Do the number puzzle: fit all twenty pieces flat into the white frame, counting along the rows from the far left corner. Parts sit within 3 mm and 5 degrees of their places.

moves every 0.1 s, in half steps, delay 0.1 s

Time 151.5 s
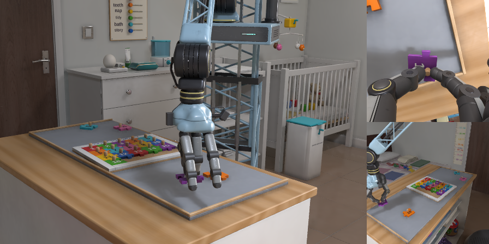C514 R503597527500600500522500403006t500484676i530607670m500513678r470607670e518461619

R446494588502594499500i500492504r500492504
R444498589502596499500
R444500589502596499500i500495502r500496502
R444500589503596501500i500496502r500496502
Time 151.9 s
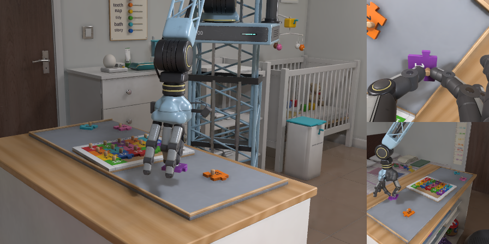C514 R491596545500600500455500411006t500484676i530598675m500513678r470598675e517446622

R442500590503596501500
R444500589500596500500
R444500589500596500500
R444500589502596499500
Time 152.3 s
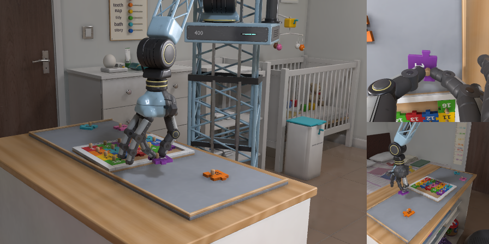C514 R479597564500600500408500461006t500484676i530594677m500513678r470595677e517437626

R444500589503596501500
R444500589503596501500e501484506
R444502589500594500500e497488506
R447506585500590500500e490494506
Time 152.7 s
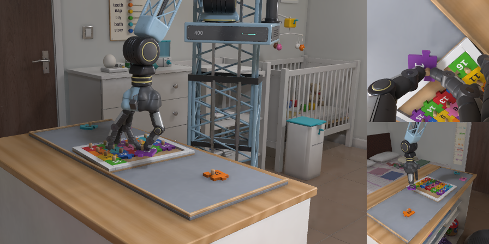C514 R467597583500600500405500531006t500484676i530594677m500513678r470595677e516432628

R450512578503584501500e486500503
R461520561503566501500e485512497
R474530540500544500500e485520494
R487530521500522500500e489522492
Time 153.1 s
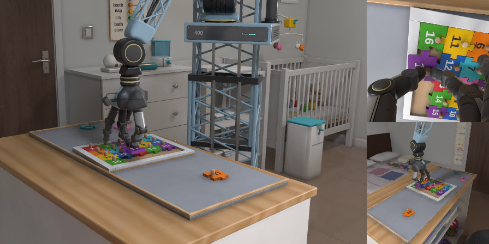C514 R458600598500600500436500577006t500484676i530594677m500513678r470595677e512432629

R495522507501508502500e494516494
R498510501e498508497
Re499506498
hold
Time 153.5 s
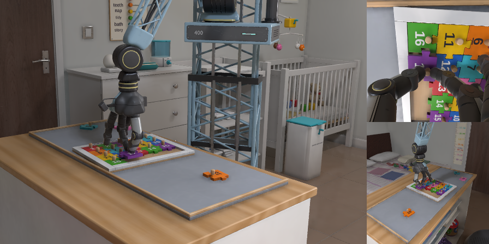C514 R457604599500600501441499581006t500484676i530594677m500513678r470595677e510436628

hold
R502506499
R503512496
R501514497
R500512500
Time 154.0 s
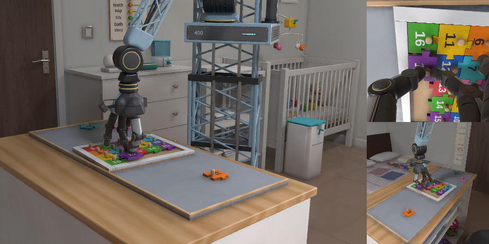C514 R457605599500600501441499580006t500484676i530594677m500513678r470595677e510437627

R499510503
R500508500
R499506498
R500504500
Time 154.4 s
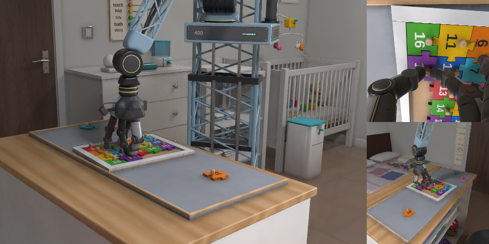C514 R457607599500600501441499580006t500484676i530594677m500513678r470595677e510438627

hold
R500500500
hold
hold
Rt500506498m500491497
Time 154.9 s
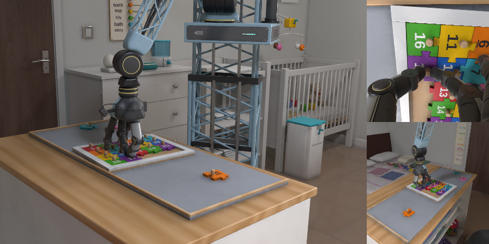C514 R457608599500600501441499580006t500484676i530594677m500513678r470595677e509439627

Rt500502499m500497499
Rt500499500m500501500
hold
Rt500499500
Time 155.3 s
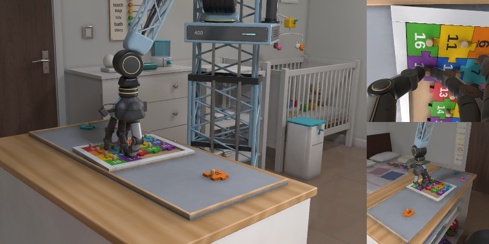C514 R457608599500600501441499580009t500483676i530594677m500515679r470595677e509439627

Rt500499500m500500499
Rt500497500m500503500
Rt500493500i500510495m500508500r500510495
Ri500519490m500507500r500517491
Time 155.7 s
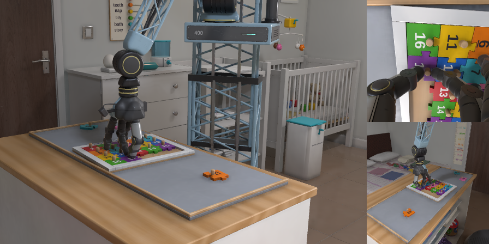C514 R457608599500600501441499580013t500481676i530595676m500517678r470595676e509439627

Rt500496500i500519489m500504500r500521487
Rt500499500i500515490r500518487
Ri500510492r500512491
R500498500i500510492r500508493
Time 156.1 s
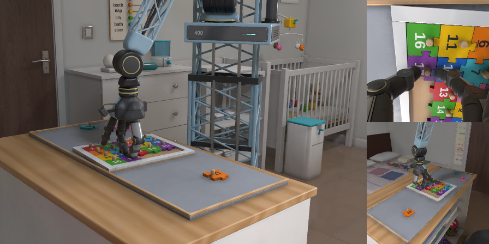C514 R457608599500600501441499580023t500476676i530616664m500522678r470618663e509439627

R500488500r500505496
R503474498i500504496
R518456492500490500500r500504496
R537448484500476500500i500501499r500502498
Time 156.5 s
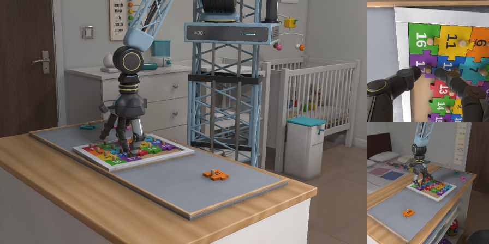C514 R457604598500600500440499580023t500476676i530623659m500522678r470623658e510437627

R562458468500458500500i500503497
R583478456502444499500i500503497r500503497
R600494446502434499500i500505496
R608498444500428500500
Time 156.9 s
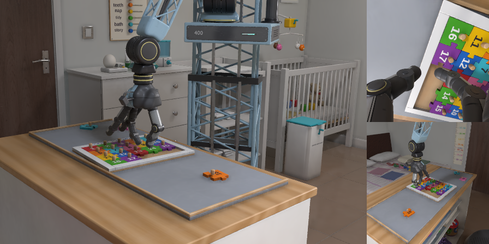C514 R471597591500600501417500556023t500476676i530620661m500522678r470622659e518429629

R612498442500426500500i500505496
R611498440500426500500
R611500440499424498500
R610502443499426498500
